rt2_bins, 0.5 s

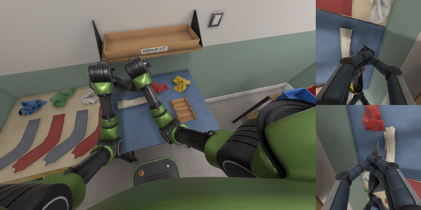R 654 -17 1044, 41 0 -91, -91 2 -41, 0, tips 0 -5 144, 12 5 148, -12 -1 145. L 654 135 1043, 40 0 -91, 91 9 40, 0, tips 0 5 144, 12 1 145, -12 -5 148. Base. Camera 101 -16 1549, 51 -12 -85, -23 -97 0

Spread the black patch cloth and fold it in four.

0 89 143 128 127 145 131 255 128 128 128 128 128 128 128 128 128 88 152 128 126 145 135 255 128 128 128 128 128 128 128 128 128 128 128 128
